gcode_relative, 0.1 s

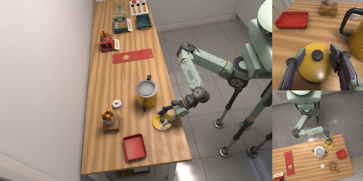R 690 283 44, 78 24 -59, 29 -96 0, 61. Base. Camera 688 785 976, 14 -59 -79, -99 -8 -12

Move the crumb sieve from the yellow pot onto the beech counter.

G91 G1 X-0.1 Y-1.1 Z14.9 A0.0 B0.0 C-0.5 S61.1
